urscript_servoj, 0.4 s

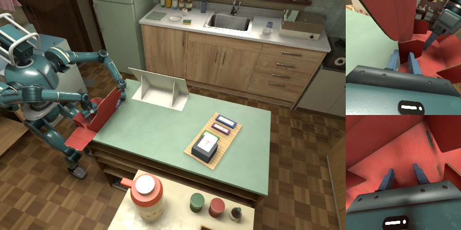R joints 114 0 -131 102 -78 49 -74, 406 10 876, 13 -1 -99, -26 -96 -2, 52. L joints 55 60 -81 90 -18 43 -105, 480 156 898, 21 -94 -26, -98 -22 0, 27. Torso joints 387. Base. Camera 1269 -648 1945, -25 62 -74, 93 37 -1
servoj([1.9882, -0.0009, -2.2811, 1.7731, -1.3650, 0.8502, -1.2881]) # right
rq_move(135) # right
servoj([0.9566, 1.0406, -1.4114, 1.5792, -0.3129, 0.7464, -1.8289]) # left
rq_move(191) # left
set_torso([0.387])
set_base([0.000, 0.000, 0.0000])

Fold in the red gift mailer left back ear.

servoj([1.9758, 0.0004, -2.2961, 1.7757, -1.3904, 0.8217, -1.2732]) # right
rq_move(136) # right
servoj([0.9829, 1.1776, -1.4371, 1.7148, -0.3632, 0.6095, -1.7288]) # left
rq_move(104) # left
set_base([0.000, 0.000, -0.0001])
